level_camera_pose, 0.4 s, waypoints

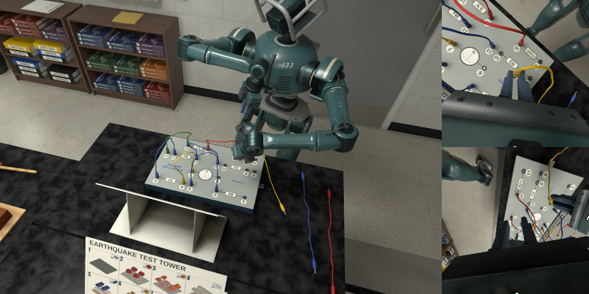R 112 803 942, -19 98 -4, 21 0 -98, 26. L 107 925 809, -11 89 44, 97 0 23, 11. Base. Camera 1883, 1 73 68, 100 -2 0
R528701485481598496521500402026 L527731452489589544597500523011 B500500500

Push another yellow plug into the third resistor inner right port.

R528700485 L515735462463580548579500562000
